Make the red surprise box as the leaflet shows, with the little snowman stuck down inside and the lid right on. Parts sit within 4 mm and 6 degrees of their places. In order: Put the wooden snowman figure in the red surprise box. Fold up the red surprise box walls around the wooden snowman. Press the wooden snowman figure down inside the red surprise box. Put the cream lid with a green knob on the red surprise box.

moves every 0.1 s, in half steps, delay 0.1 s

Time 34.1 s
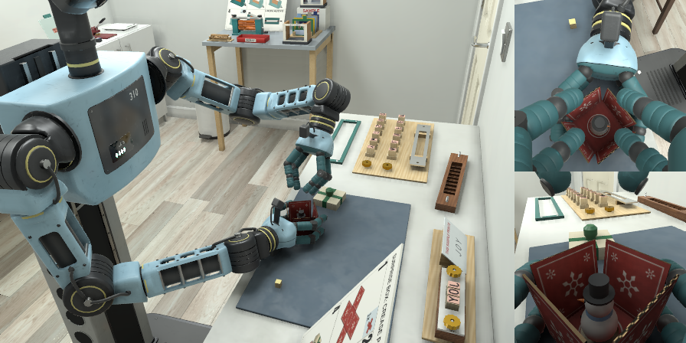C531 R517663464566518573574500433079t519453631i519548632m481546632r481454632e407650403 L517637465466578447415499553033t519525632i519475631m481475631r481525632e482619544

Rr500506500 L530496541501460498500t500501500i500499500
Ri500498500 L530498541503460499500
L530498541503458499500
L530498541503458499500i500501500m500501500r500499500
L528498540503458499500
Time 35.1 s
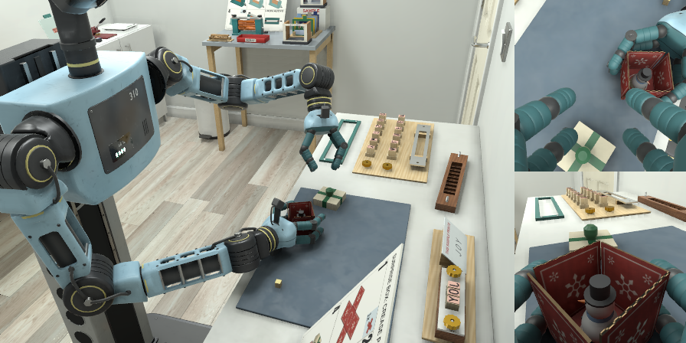C531 R517663464566518573574500433073t519455631i519544632m481544631r481456631e407650403 L533637483506579439400500491037t519527632i519473631m481473631r481527632e471616561

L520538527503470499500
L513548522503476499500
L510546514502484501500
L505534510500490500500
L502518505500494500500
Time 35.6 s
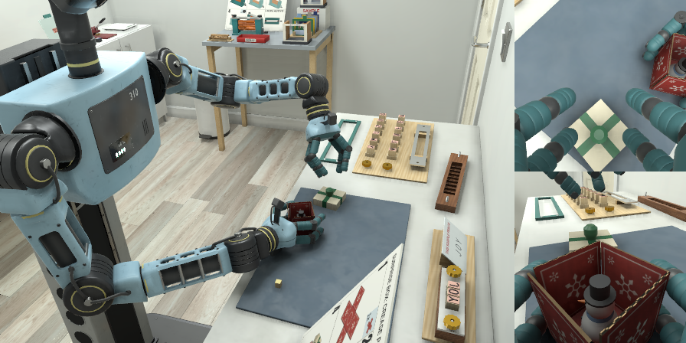C531 R517663464566518573574500433073t519455631i519544632m481544631r481456631e407650403 L537646489517580442404500471037t519527632i519473631m481473631r481527632e466617564

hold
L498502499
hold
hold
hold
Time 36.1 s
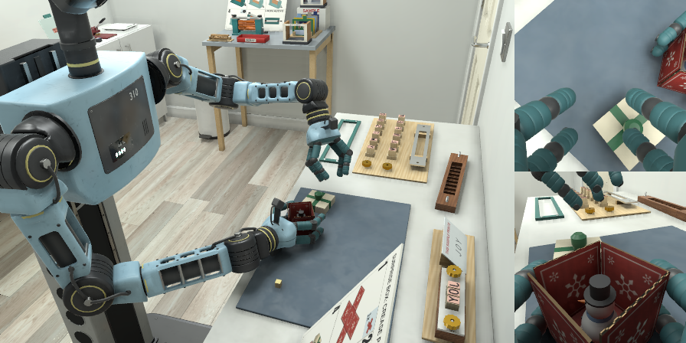C531 R517663464566518573574500433073t519455631i519544632m481544631r481456631e407650403 L538648489519580443405500469037t519527632i519473631m481473631r481527632e466617564

hold
L489498494
L479498488501502498500
L463498480501506498500
L450500473502508501500
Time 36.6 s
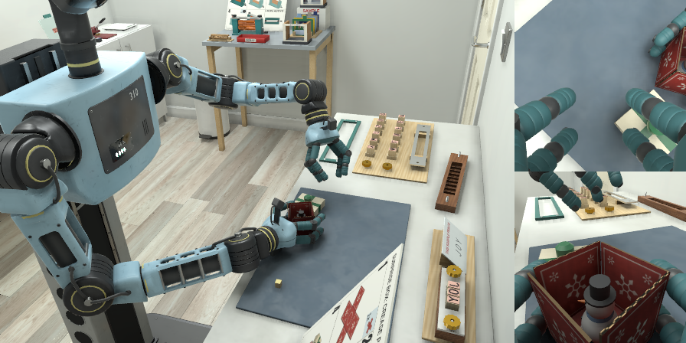C531 R517663464566518573574500433073t519455631i519544632m481544631r481456631e407650403 L536648488519580443405501470037t519527632i519473631m481473631r481527632e465617565

L442500468502508501500
L440500465502508501500
L451500471
L465500481
L480500491
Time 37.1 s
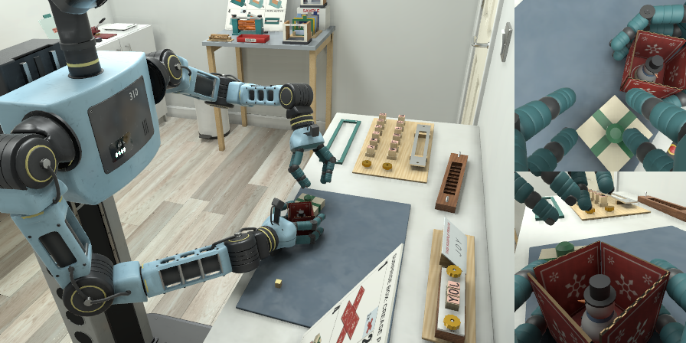C531 R517663464566518573574500433073t519455631i519544632m481544631r481456631e407650403 L524648482516580443403501475037t519527632i519473631m481473631r481527632e463617567

Rm500494501 L491500497500502500500
hold
hold
hold
hold
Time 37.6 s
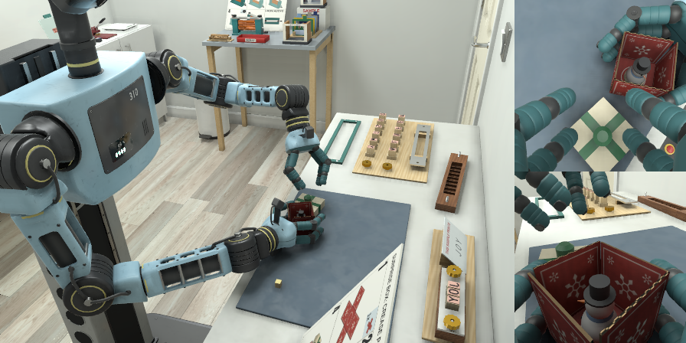C531 R517663464566518573574500433073t519455631i519544632m481544632r481456631e407650403 L523648481515580443403501476037t519527632i519473631m481473631r481527632e462617567

L497504497t500498500i500502500m500502500r500498500
L497510497499500502500
L494520498i500501500m500501500
L494526498
L494532498
L495532496
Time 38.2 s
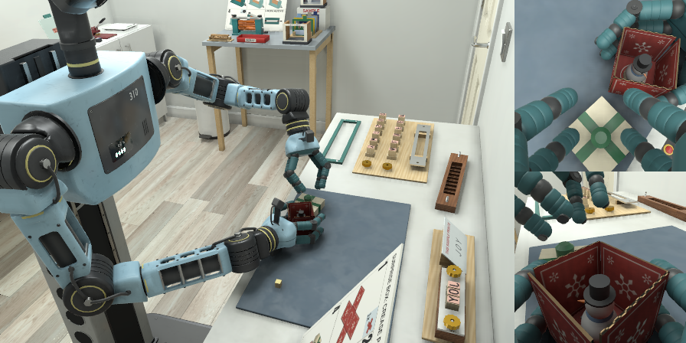C531 R517663464566518573574500433073t519455631i519544632m481544632r481456631e407650403 L522652481514580442403500476034t519525632i519475631m481475631r481525631e461619567

L494528498
Rr500506501 L496524499
L498518499
L498510499500500500500
L498504499
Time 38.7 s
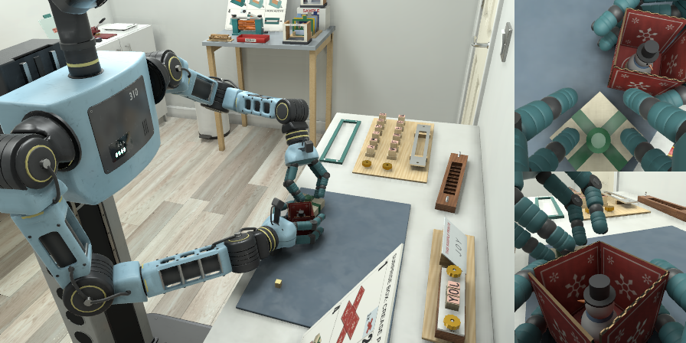C531 R517663464566518573574500433073t519455631i519544632m481544632r481456632e407650403 L522658480514580442403500476034t519525632i519475631m481475631r481525631e460620566

Rm500494500
hold
Lt500487500i500512500m500512500r500487500
hold
Lt500493499i500507499m500507499r500494499
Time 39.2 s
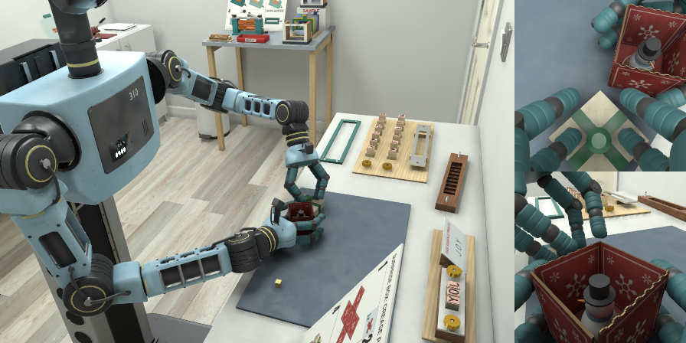C531 R517663464566518573574500433073t519455631i519544632m481544632r481456632e407650403 L522659480514580442403500476018t519516632i519482632m481482632r481517632e460621566

Lt500496498i500507498m500507498r500493497
Lt500496498i500507497m500509497r500491496
Li500507498m500510497r500490497
Lt500497499i500505498
Lm500509497
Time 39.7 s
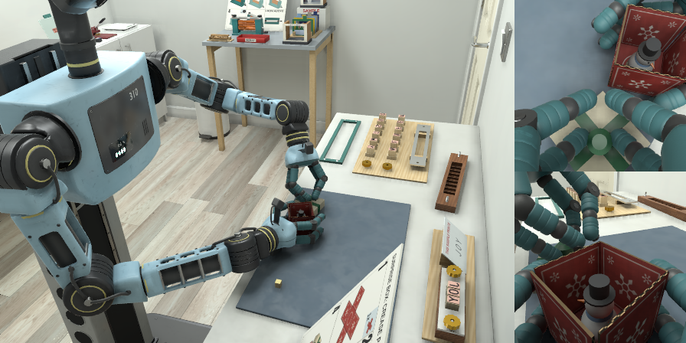C531 R517663464566518573574500433073t519455631i519544632m481544632r481456632e407650403 L522658480514580442403500476003t519510630i519491629m481484631r481516631e460621566

hold
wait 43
L498492499
L497484501
L499470502
L499458504
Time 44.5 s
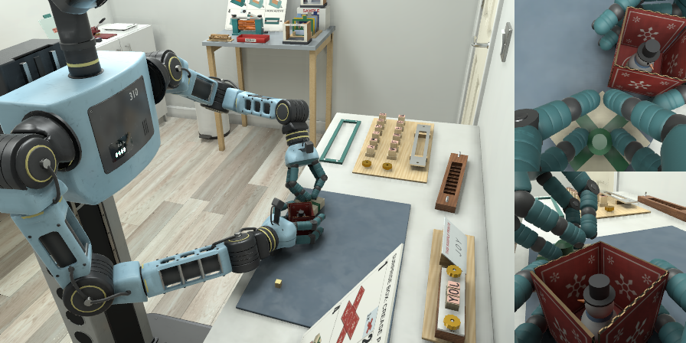C531 R517663464566518573574500433073t519455631i519544632m481544632r481456632e407650403 L522657481514580442403500476001t519510629i519492628m481484631r481516631e460620567

L500444504
L499436502500502500500
L497436497500508500500
L495444492500516500500
L492458482500524500500
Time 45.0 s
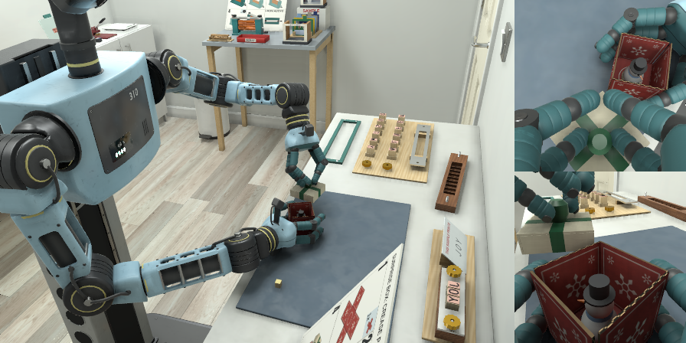C531 R517663464566518573574500433073t519455631i519544632m481544632r481456632e407650403 L522644481513580442402500478001t519510629i519492628m481484631r481516631e464616567

L490470475500532500500
L488480470500538500500
L486488467500542500500
L485492467500542500500
L485494467500542500500
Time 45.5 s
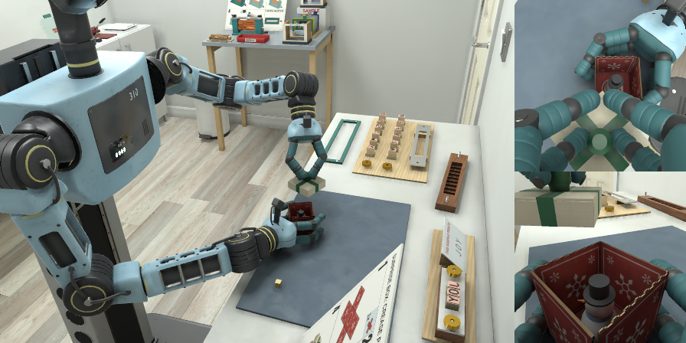C531 R517663464566518573574500433073t519455631i519544632m481544632r481456632e407650403 L520639475497580441400500505001t519510629i519492628m481484631r481516631e471618559

L485494467500542500500
L485496467500542500500
L485498465500542500500r500491497
L485500465500542500500
L485504465500542500500
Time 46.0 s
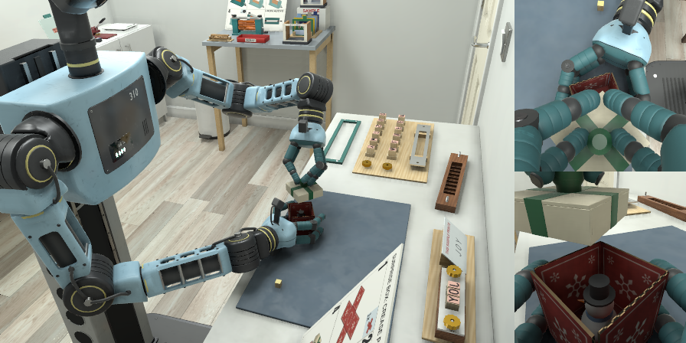C531 R517663464566518573574500433073t519455631i519544632m481544632r481456632e407650403 L516639468477580445407499538001t519510629i519492628m481484631r481516631e479620549

L485506467500540500500
L484506468500536500500
L487508472500532500500
L489508477500524500500
L491506484501516498500
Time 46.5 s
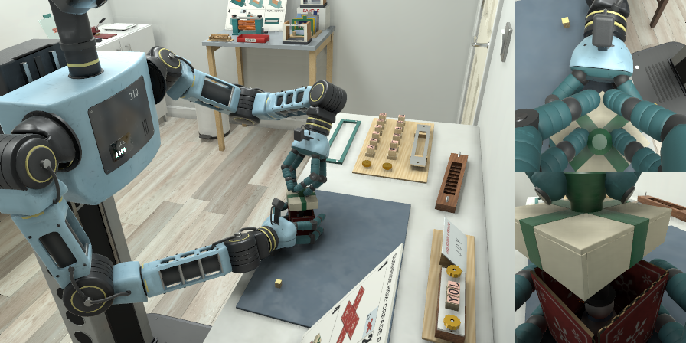C531 R517663464566518573574500433073t519455631i519544632m481544632r481456632e407650403 L513640461462580454422499563001t519510629i519492628m481484631r481516631e484620539

hold
hold
hold
L498500499
hold
hold
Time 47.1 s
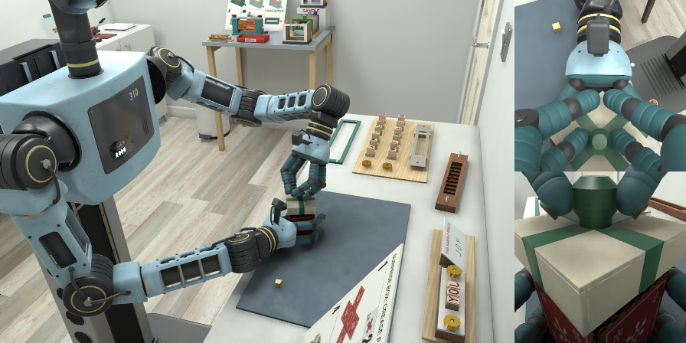C531 R517663464566518573574500433073t519455631i519544632m481544632r481456632e407650403 L513641460460580456426500567001t519510629i519492628m481484631r481516631e485620538

L495500496503498497500
L492502493507496492500
L489502490511496487500
L491502490511496487500
L492504493
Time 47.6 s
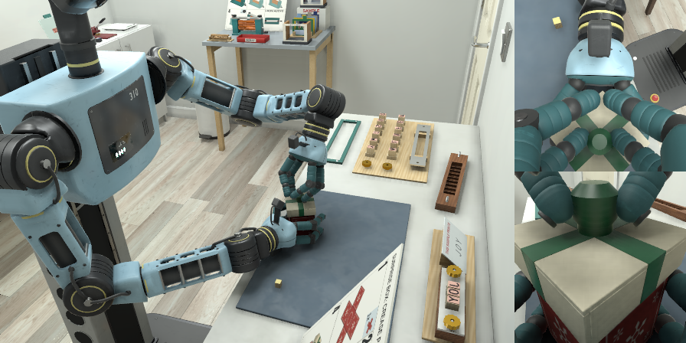C531 R517663464566518573574500433073t519455631i519544632m481544632r481456632e407650403 L511642458466585460424501565001t519510629i519492628m481484631r481516631e485619537

L495508496503498497500
L498508499
L498506499
L500502500
L502500501
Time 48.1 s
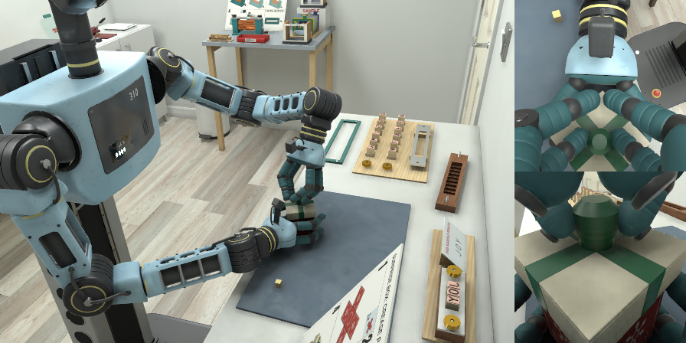C531 R517663464566518573574500433073t519455631i519544632m481544632r481456632e407650403 L511643458468586461423501564001t519510629i519492628m481484631r481516631e485620537

hold
L501500503
L501500503497500503500
L500502504493500506500
L500502504491500507500
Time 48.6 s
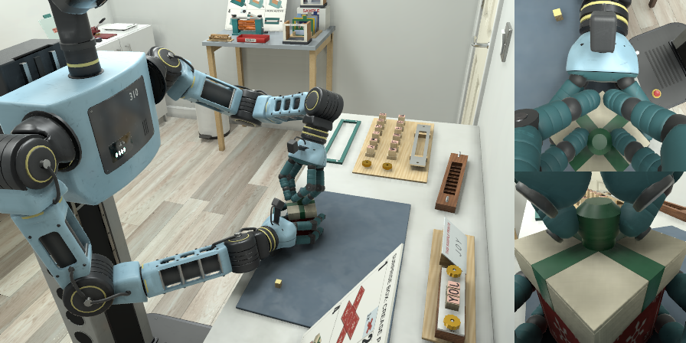C531 R517663464566518573574500433073t519455631i519544632m481544632r481456632e407650403 L512644459466585459424500564001t519510629i519492628m481484631r481516631e485620538

L502504505491500507500
L501504503492500505500
L500504500494500504500
L500504500497500503500
L498498499500500500500
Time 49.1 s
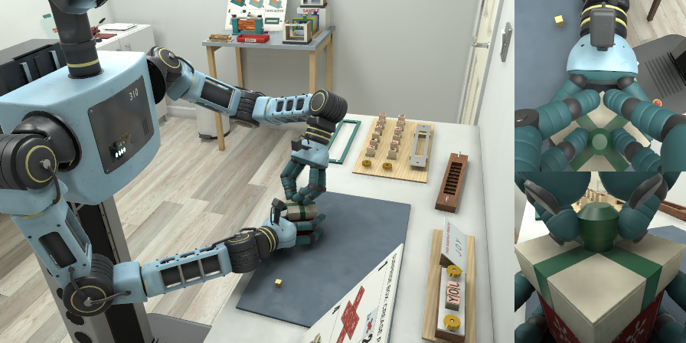C531 R517663464566518573574500433073t519455631i519544632m481544632r481456632e407650403 L513644459462581454424501564001t519510629i519492628m481484631r481516631e484621538

L496498499
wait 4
Rm500496500r500505500
Rm500498500r500502500
Rt500499500i500501500m500501500r500499500
Rt500497500i500503500m500503500r500497500
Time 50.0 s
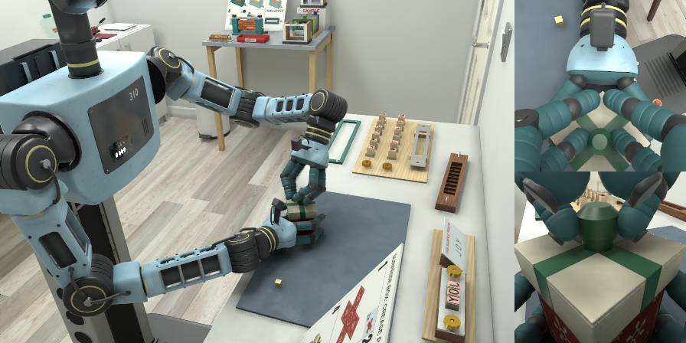C531 R517663464566518573574500433073t519455631i519544632m481544632r481455632e407650403 L513644459463581455424501564001t519510629i519492628m481484631r481516631e484621539

Rt500495500i500505500m500505500r500495500
Rt500484500i500516500m500515500r500485500
Rt500483499i500520498m500516499r500485499
Rt500486498m500512499
Rt500496499i500506499
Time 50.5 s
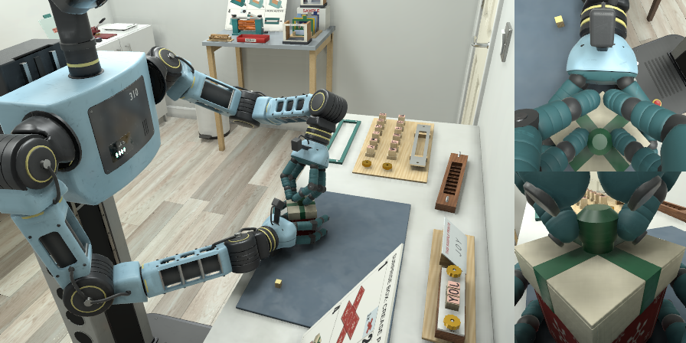C531 R517663464566518573574500433106t519438631i519561632m481559632r481441632e407650403 L513644459463581455424501564001t519510629i519492628m481484631r481516631e484621539

Rt500501500i500499500
hold
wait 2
L498502499
L498504499
L498508499
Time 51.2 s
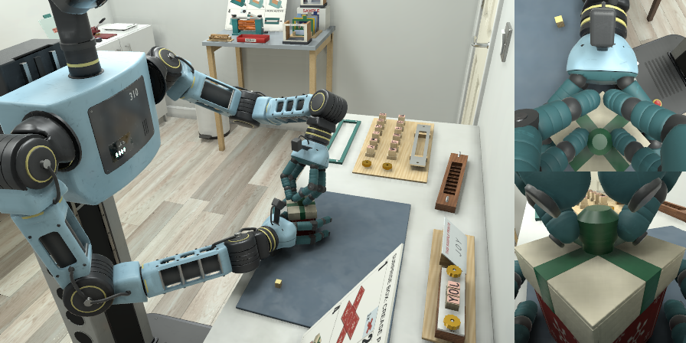C531 R517663464566518573574500433108t519438631i519562631m481562631r481438631e407650403 L513645459463581455424501564001t519510629i519492628m481484631r481516631e484621539

R495500496t500496500i500504500m500504500r500496500 L499512497
R489498490 L499514497
R483498483 L498514499
R474496473 L498512499
R468494465 L498510499
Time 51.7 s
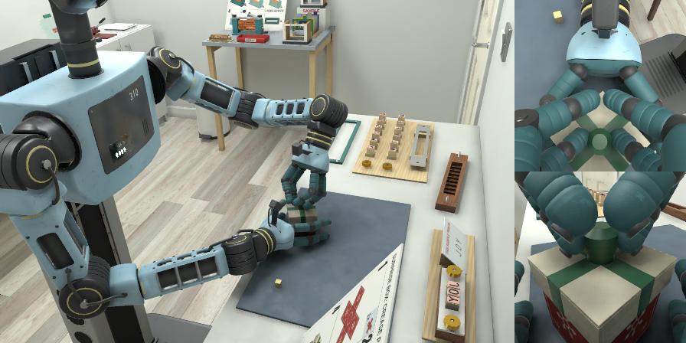C531 R515663462566518573574499433112t519434631i519566631m481566631r481434631e405650401 L513648459463581455424501565001t519510629i519492628m481484631r481516631e483622538

R463494461
R464494459 L496506499
R466496460
R468496465
R474498471e473498486 L498504499
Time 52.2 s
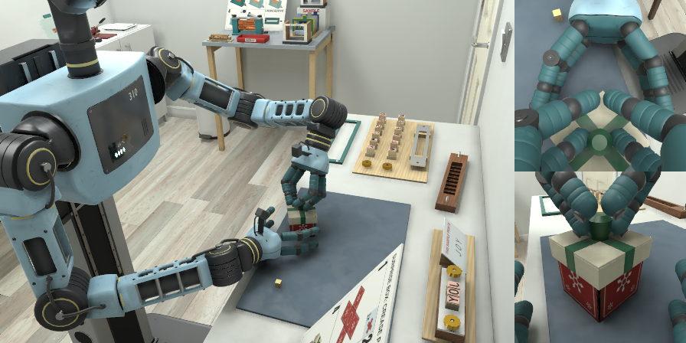C531 R507662453566518573574500433112t519434631i519566631m481566631r481434631e396650394 L513648459463581455424501564001t519510629i519492628m481484631r481516631e483622538

R482498480e481500493
hold
R495498496
hold
hold
hold
